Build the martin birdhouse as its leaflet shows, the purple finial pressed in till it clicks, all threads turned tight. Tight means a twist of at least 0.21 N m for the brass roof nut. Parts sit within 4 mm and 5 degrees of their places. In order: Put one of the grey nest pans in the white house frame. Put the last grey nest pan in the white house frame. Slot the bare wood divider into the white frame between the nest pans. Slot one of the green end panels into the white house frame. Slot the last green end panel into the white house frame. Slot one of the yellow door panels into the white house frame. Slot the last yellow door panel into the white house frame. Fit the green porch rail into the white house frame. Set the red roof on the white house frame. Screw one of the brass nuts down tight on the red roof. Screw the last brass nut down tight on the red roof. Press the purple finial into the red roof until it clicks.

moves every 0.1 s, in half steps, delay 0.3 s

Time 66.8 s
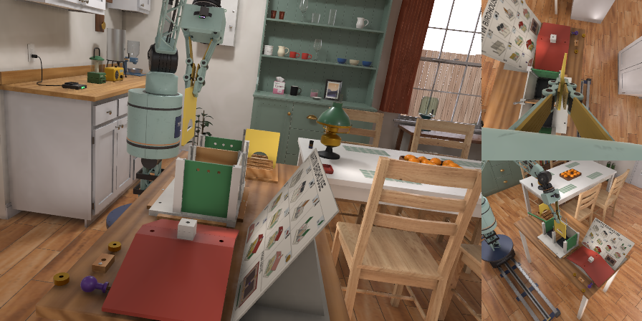C516 R462531532496590457400500509005e430406671

hold
R500512503
R500524506
R500532506
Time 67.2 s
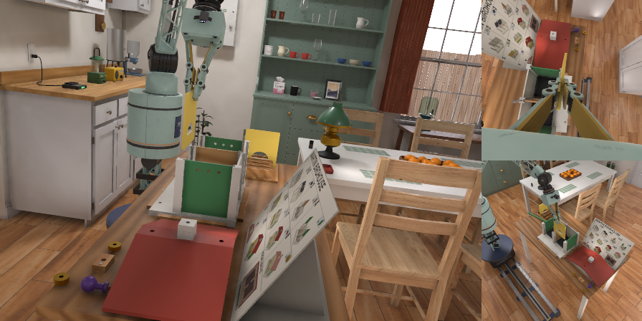C516 R463533533496591458400500509005e430407670

R499532504
R500534503
R500538500
R500552500
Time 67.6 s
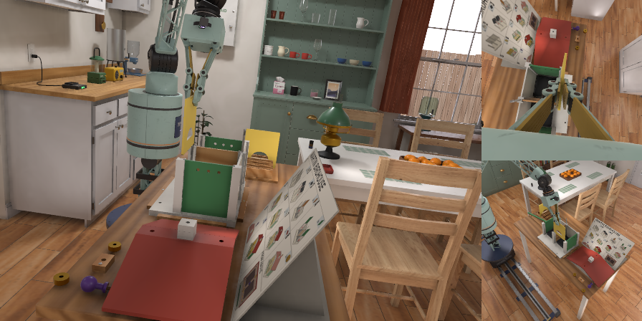C516 R463538534496590458400500509005e431408669

R500568500
R500584500
R500592500
R500592500500498500500
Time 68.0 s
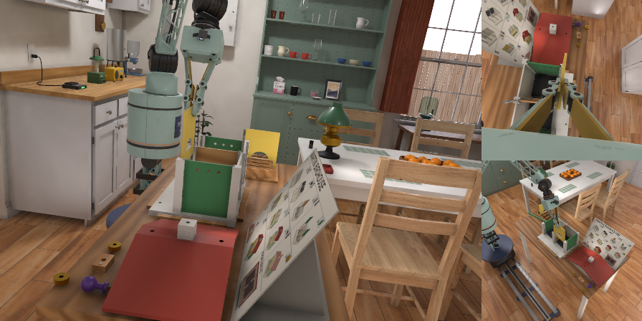C516 R463547534496591458400500509005e432410667

R501592501
R501576501
R500562503
R499542501
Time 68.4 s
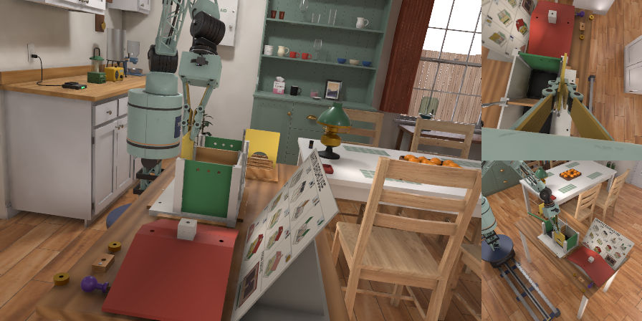C516 R463566534496591458400499509005e434418660

R499530501
R500516500
hold
hold
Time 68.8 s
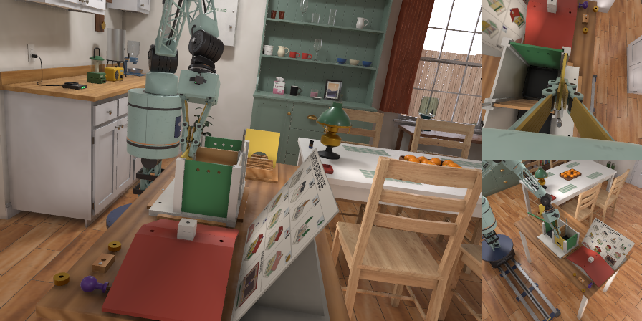C516 R463578534496591458400500509005e436425655

R500502500500500500514
hold
hold
hold
hold
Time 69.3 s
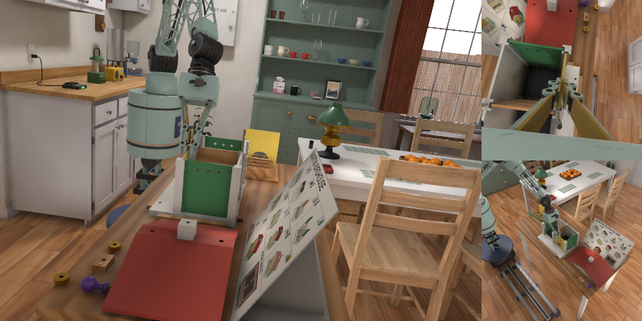C516 R463579534496591458400500508005e436426654

hold
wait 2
R500480500
R500458500
R500428500
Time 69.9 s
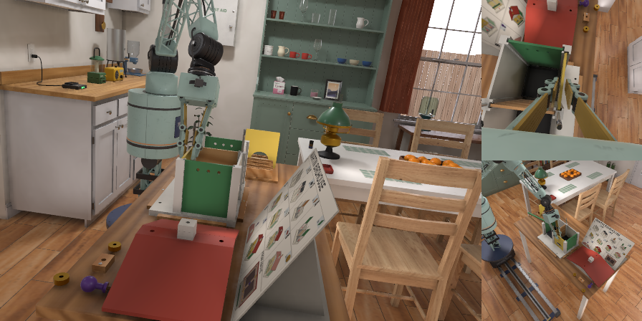C516 R463579534496591458400500508020e436426654

R500412500
R501396501
R503394508501498499500
R515412533501488499500
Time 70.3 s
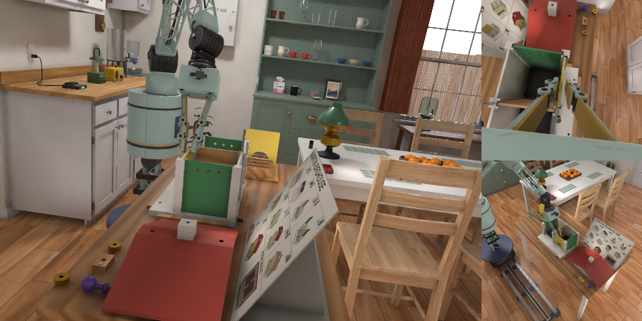C516 R463572534496590457400500508020e435422657

R526436563501476501500
R538466588501466501500
R543488598500462500500
R543502603501462499500
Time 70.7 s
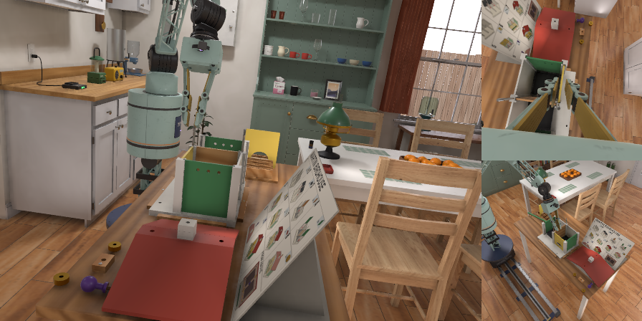C516 R464551537498591458400501505020e432411666

R545502605503460500500
R543502603504460501500
R543502603506460500500
R546500606504460498500
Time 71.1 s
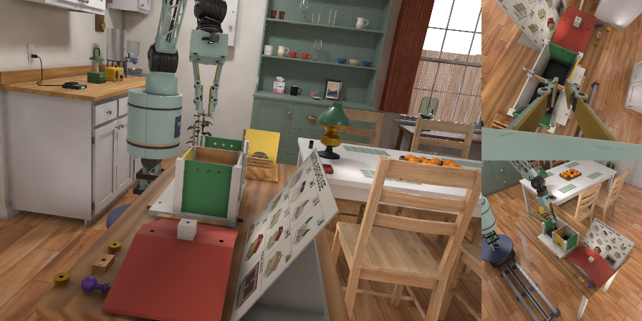C516 R472546556508590457402499480020e431399680

R545500605504460498500
R545502605506460500500
R546502603506460500500
R546504603506460500500
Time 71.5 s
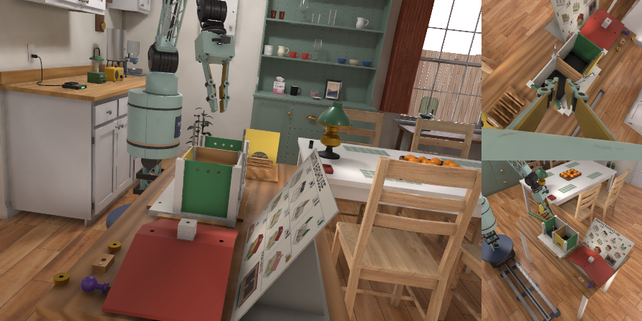C516 R481546578519590461411498454020e430391691

R545506605504458498500
R545510605506458497500
R544514602506460497500
R544520602506460500500
